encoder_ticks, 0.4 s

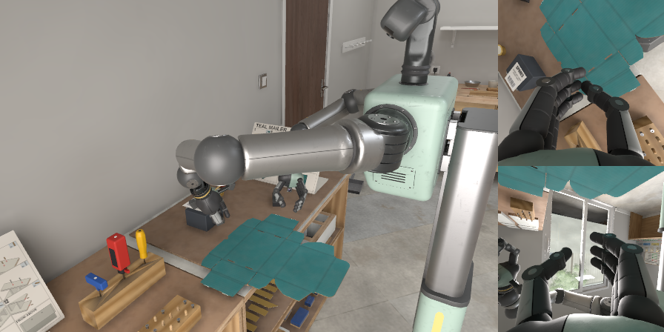R joints 73 43 -99 107 -35 30 -55, 384 28 1039, -37 79 -49, -87 -48 -13, 28, tips 0 -23 145, 23 22 147, 0 22 147, -23 22 147. L joints 97 55 -113 97 -51 23 93, 542 215 1036, 0 -50 -87, -72 61 -35, 0, tips 0 9 145, 23 -2 146, 0 -6 147, -23 -2 146. Torso joints 866. Base. Camera -87 993 1654, 50 -77 -40, -84 -54 -3
2882,2532,919,3271,1652,2388,1419,28,0,-23,145,23,22,147,0,22,147,-23,22,147,3152,2670,765,3157,1464,2313,3102,0,0,9,145,23,-2,146,0,-6,147,-23,-2,146,866,0,0,2048

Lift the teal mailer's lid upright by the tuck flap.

2717,2658,951,3341,1741,2325,1067,29,0,-24,145,23,22,147,0,22,147,-23,22,147,3152,2670,765,3156,1464,2314,3102,0,0,6,144,23,-2,146,0,-2,146,-23,-2,146,865,0,0,2048
